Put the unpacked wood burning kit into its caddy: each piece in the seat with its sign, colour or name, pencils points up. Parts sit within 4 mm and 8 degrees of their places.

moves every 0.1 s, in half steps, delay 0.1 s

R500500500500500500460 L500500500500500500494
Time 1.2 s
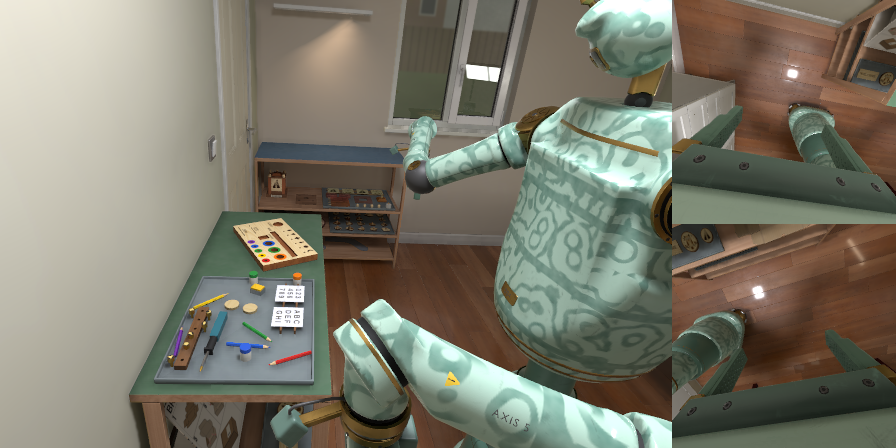C524 R575618587499600500498500600110e564582518 L515619324500600501498499600110e583571300

R498496496500498500460 L502498505500502500500
R492490493500494500460 L507496515500506500500
R484480483500486500460 L512494532500512500500
R475468474500480500460 L517490552500518500500
R464458464500472500488 L521488572500524500500
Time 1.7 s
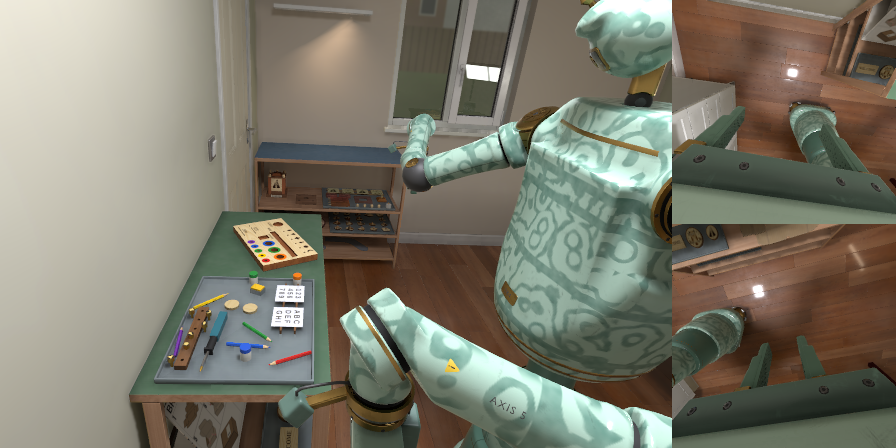C524 R572615585499600500490500600027e561580516 L517618329500600501505499600104e583571300

R454450457500466500500 L528486588500530500500
R450444452500464500500 L532484597500534500500
R452442451500462500500 L531482600502536499500
R452444451499462498500 L531482600502536499500e466508533
R450444452499462498500 L532482602500534500500e461508539
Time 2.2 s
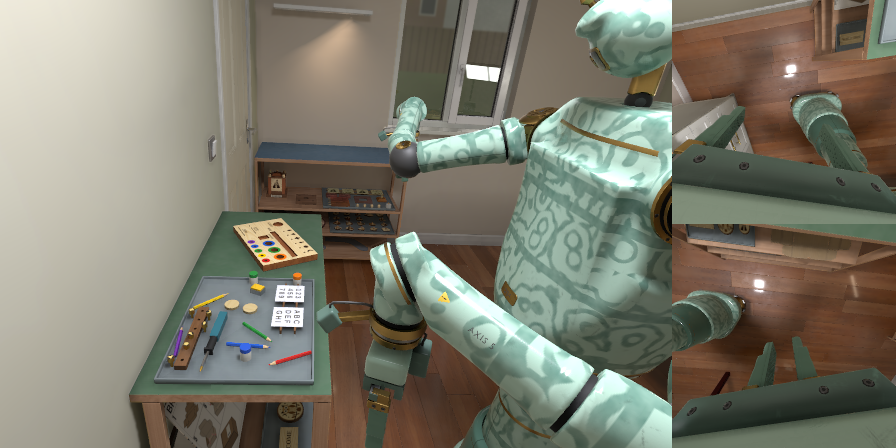C524 R559601572499600501458499591025e549566504 L525613354500600500535500594104e578571304

R450444452500462500500 L532482602500534500500e456502544
R451444450498462501500 L532482602502534499500e453498547
R451442450497462499500 L531482600502536499500e452498554
R452442451500464500500 L531482600500536500500e451496561
R452444451500464500500 L532482602500534500500e451494568
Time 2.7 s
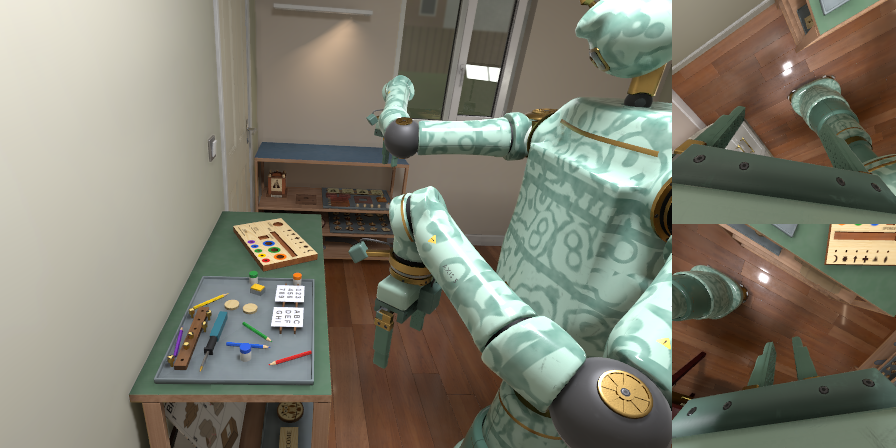C524 R545585559499600500428499570025e543550489 L533608382500600500564500577104e566572317

R450444452500462500500 L532482602502534499500e455492575
R450444452500462500500 L531482600502536499500e459492580
R452444451500462500500 L533482599502536499500e463492584
R452446451499462498500 L532482597500534500500e469492588
R453446453499464498500 L530482596500532500500e475492590
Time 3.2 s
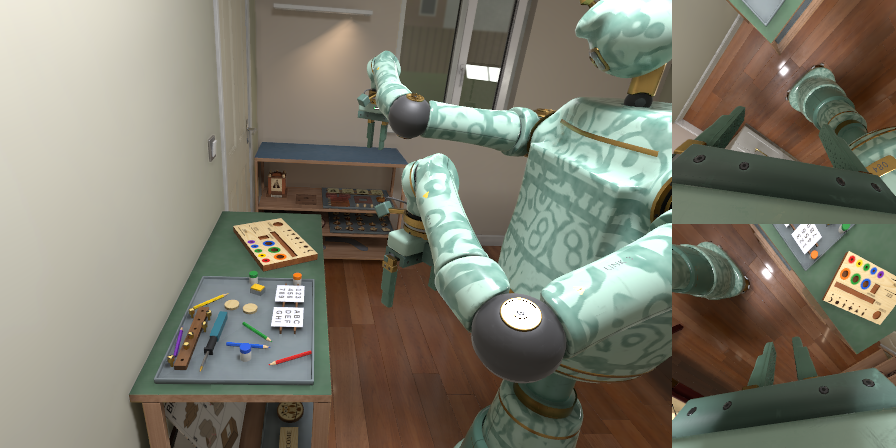C524 R531570545499600501408499540025e542535476 L542604410500600500586500551104e554569338

R460452459500468500500 L527484584502528499500e483494580
R467460465498474501500 L522488569502524499500e489490564
R475470474498480501500 L518490549503518501500e492484545
R486482482500488500500 L511494530501512502500e494486527
R493490490500494500500 L505496515e497492512
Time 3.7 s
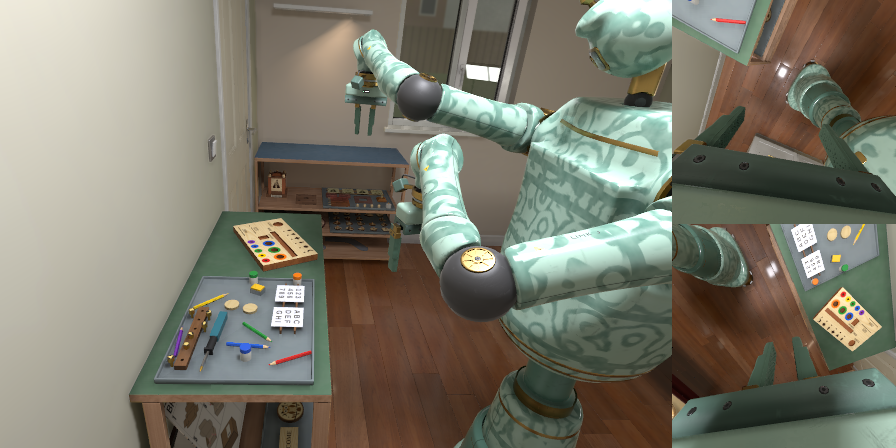C524 R522559536500600500401500515025e545524470 L548600429500600500595500530104e549566358

L502498505e500498504
Le499500498
hold
hold
hold
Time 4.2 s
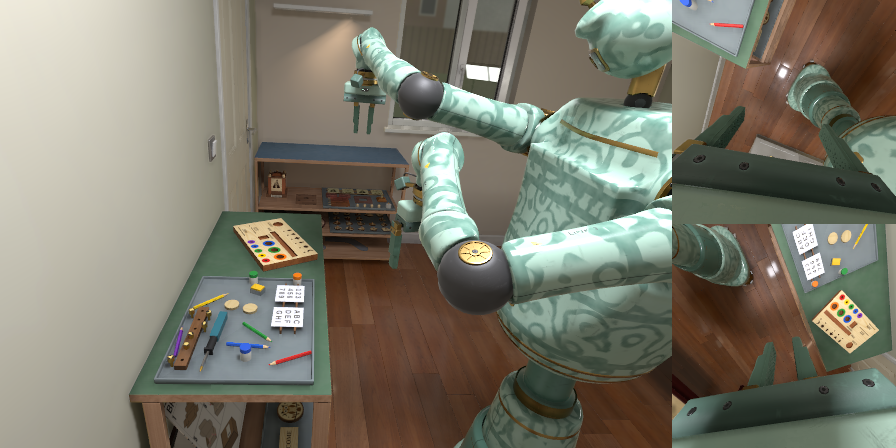C524 R521558535500600500401500513025e545524469 L549600430500600500596500529104e548564360

hold
B502498500
B504495501
B507492502
B510489502
B513487502
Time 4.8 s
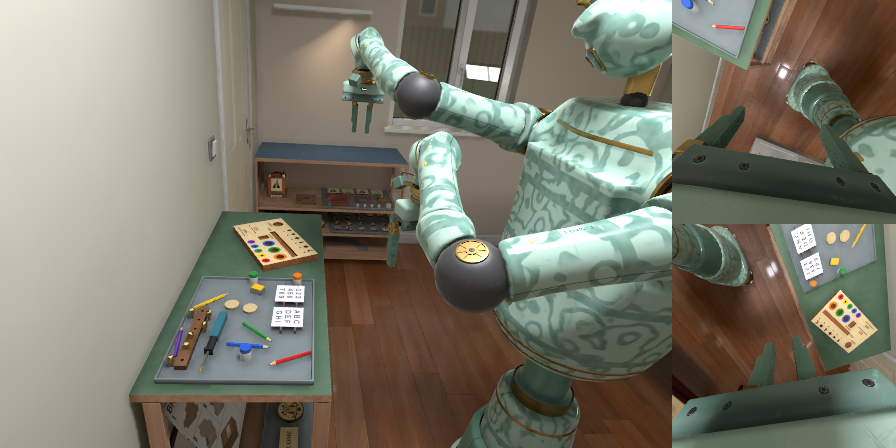C524 R519558536500600500401500513025e543523471 L547600431500600500596500529104e547564361

B515484503
B518481504
B520479504
B522477504
B523475505
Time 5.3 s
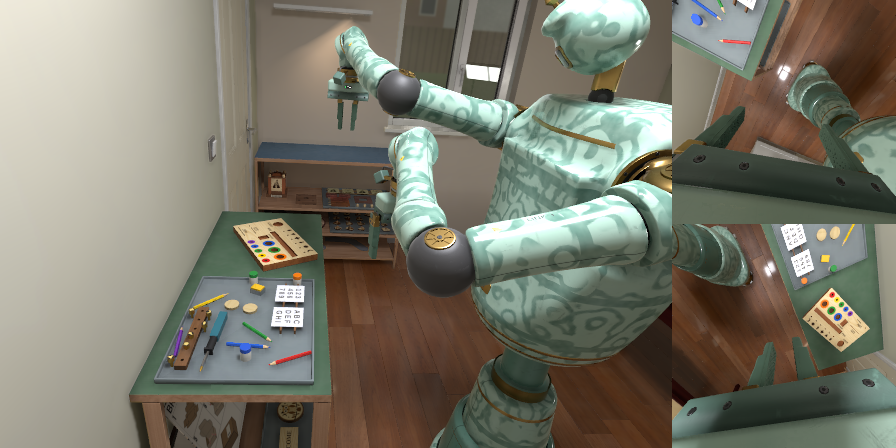C524 R509558544500600500401500512025e533523479 L538600440500600500595500531104e538564369

B524473505
B525472505
B527472506
B528472506
B527471505
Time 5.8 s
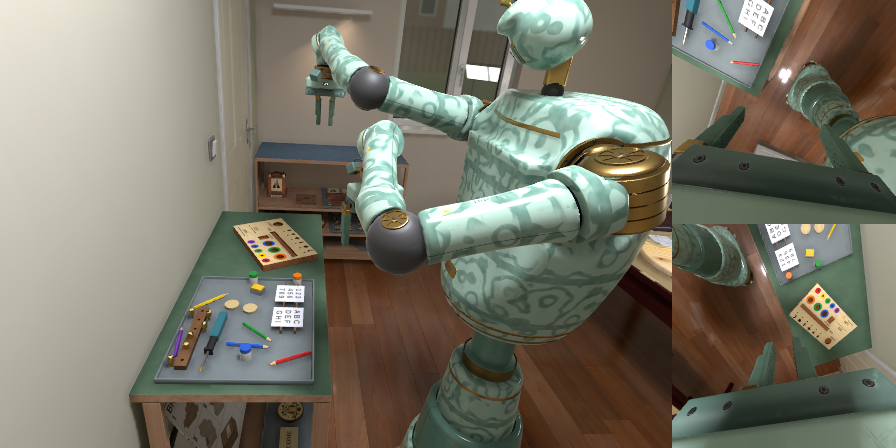C524 R492558556500600500401500510025e518523491 L523600452500600500595500532104e525564382

B527471505
B527471506
B526472505
B524474505
B523475505
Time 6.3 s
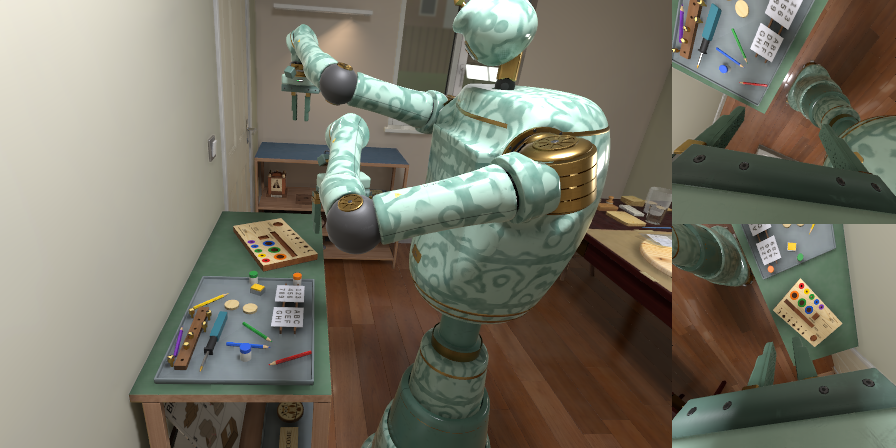C524 R474558569500600500400500508025e501523504 L507600466500600500594500534104e510564395

B522477505
B520479504
B517481503
B515483503
B513486503
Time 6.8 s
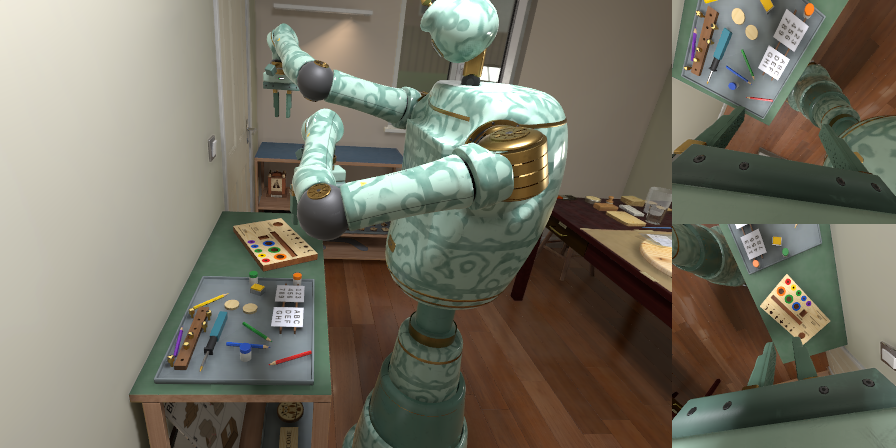C524 R459558578500600500400500506025e488523514 L494600476500600500593500536104e499564406

B511489502
B508492501
B504495501
hold
hold
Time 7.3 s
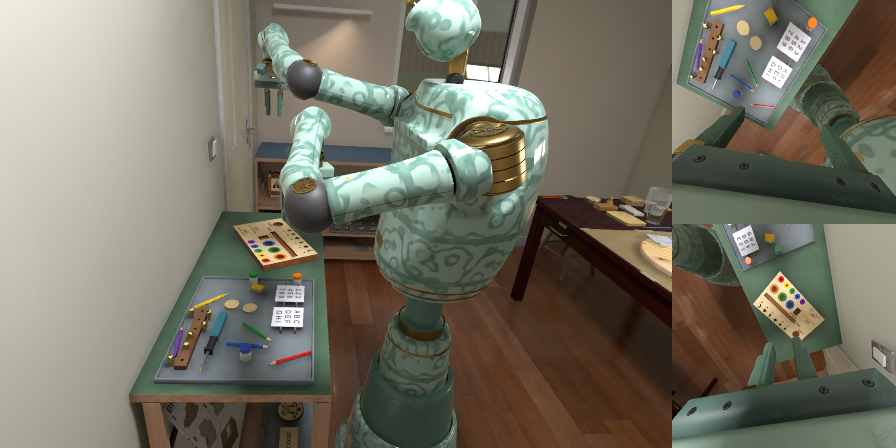C524 R452558583500600500400500506025e482523519 L488600480500600500593500537104e494564410

hold
hold
R498500501
hold
hold
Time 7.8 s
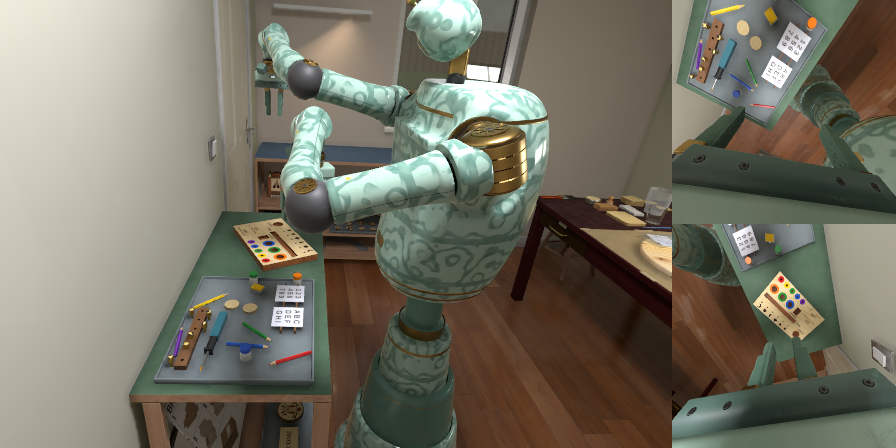C524 R453558582500600500400500506025e482523519 L489600480500600500593500537104e494564410

hold
hold
hold
R500502500 L500502500e497494497
R502510499 L502510499e491480493
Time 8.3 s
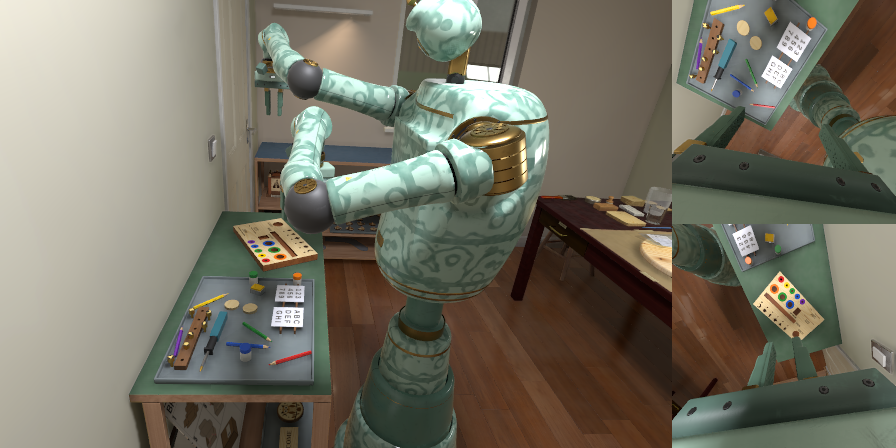C524 R453558582500600500400500506025e482523519 L489600480500600500593500537104e494564410

R502520499e497520499 L502520499e488474489
R500530500e497530499 L500528500e486480490
R500538500e496540499 L500538500e487494492
R500548500e493546498 L500546500e489504493
R500548500e492546496 L500548500e490508495
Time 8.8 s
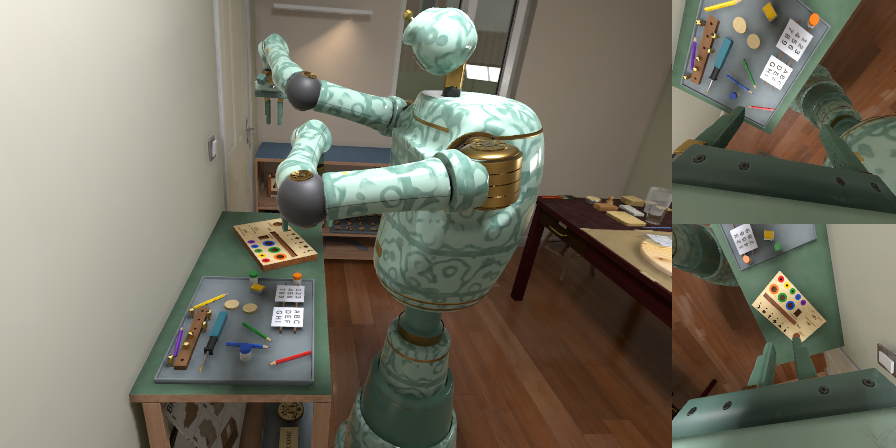C524 R453567582500600500400500506025e481531518 L489609480500600500593501537104e491561408

R502546499e493546498 L500546500e490514497
R502544499e493544498 L500544500e491520499
R500538500e493538498 L500538500e491520499
R500538500e493538498 L503538501e491520499
R502542499e493542498 L503540501e491522499
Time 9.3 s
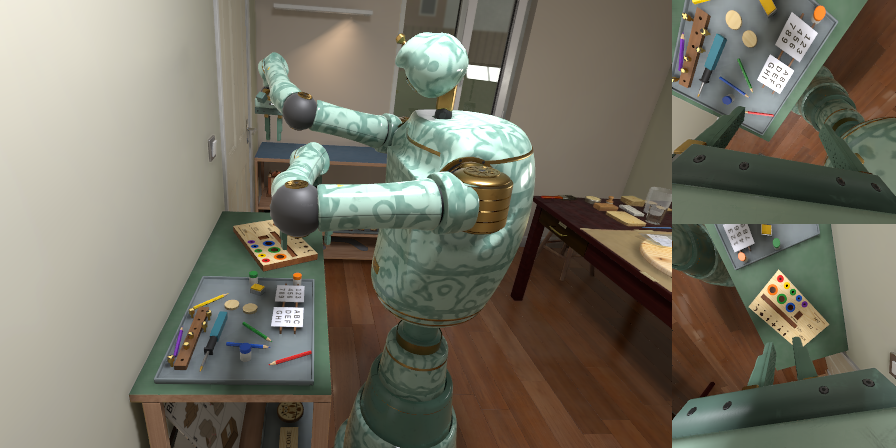C524 R452579582500600500400500506025e479543517 L489621480500600500593500537104e488565407

R502540499e493540498 L500538500e491522499
R500538500e493538498 L500538500e491524499
R500538500e493538498 L502538499e491524499
R502538499e492538496 L502538499e491522499
R502536499e492536496 L502536499e492522501
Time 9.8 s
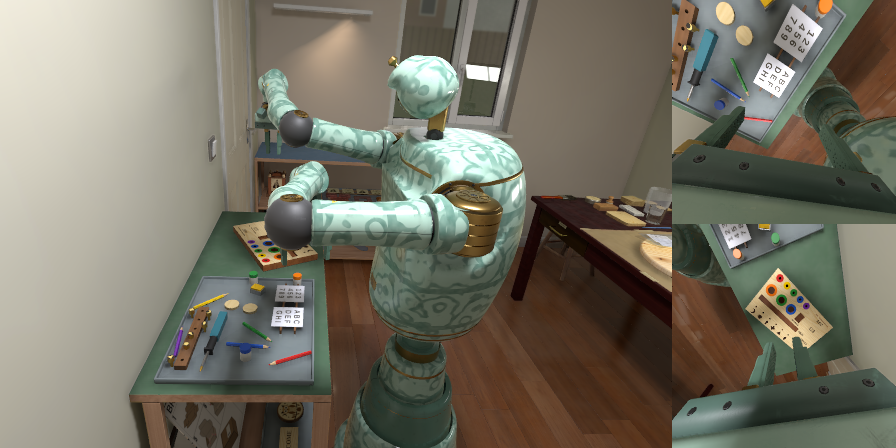C524 R452591582500600500400500506025e477554517 L489633480500600500593500537104e486571408

R500534500499500498500e493534498 L500532500e492520501
R500532500e491532499 L501532502501500497500e492520501
R503534501e492534496 L501534502e490520501
R502538499e490538495 L500538500500500500500e489522504
R502540499e490542495 L502540499e489522504
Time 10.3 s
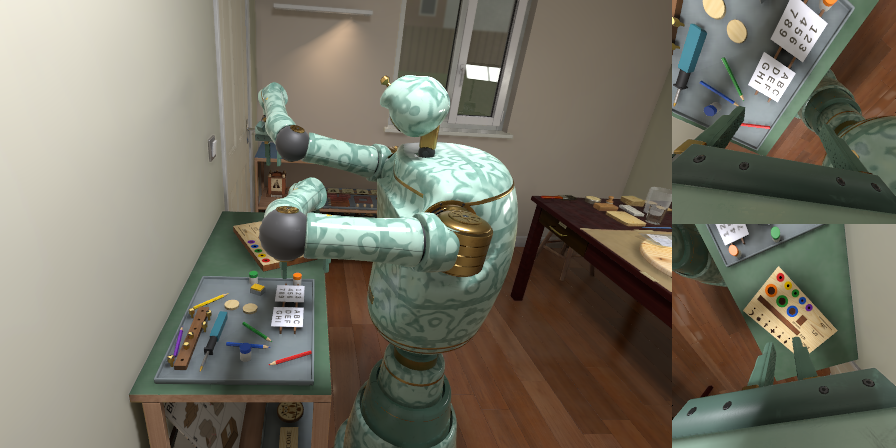C524 R453601582500600500400500506025e475564516 L489642480501600500593499537104e483577408

R502538499e490540495 L502538499e489520504
R503534501e490536495 L503536501e489516504
R503528501e490530497 L502528499e491510505
R502518499501500502500e495520498 L500518500e495500504
R502506499e497508497 Le499490504
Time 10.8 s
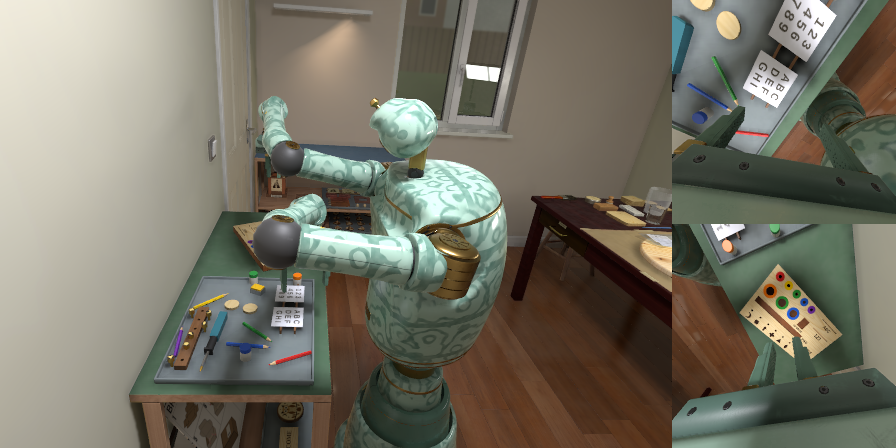C524 R453610582500600500400500506025e472574515 L489652480500600500593500537104e480582409

R504500501 L504502501501500502500
hold
L500500500
hold
hold
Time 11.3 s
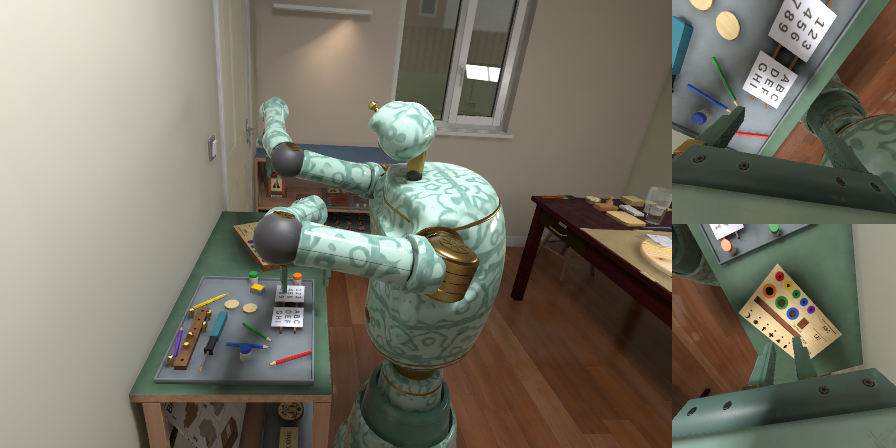C524 R453610582500600500400500506025e472575515 L489652480499600500593501537104e480580410

R503498503
R512490515503506497500
R525478536508514493500
R543464557514524491500e491500535
R563450575519534487500e488502551
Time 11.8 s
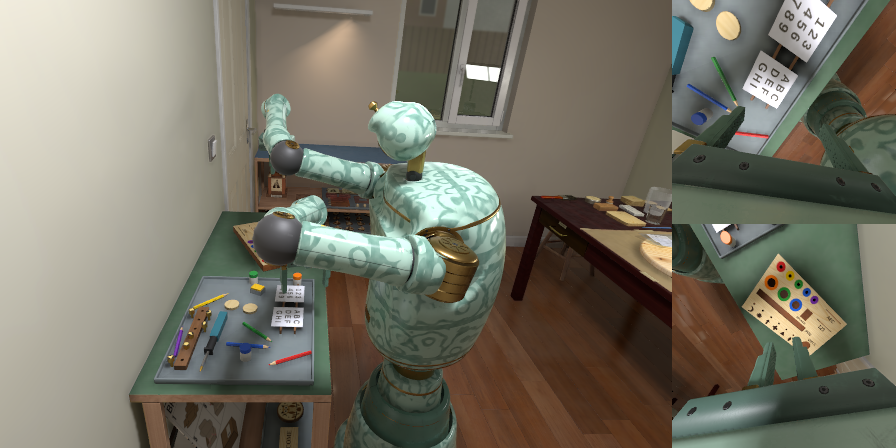C524 R457607588503600504401503513025e472574517 L489653480499600500593500537104e480580410

R584436587521544482500e489500565
R607422592526552478500e492494579
R629408590530562472500e497496586
R651396578535570466500e501498593
R667382558537580461500e508502601
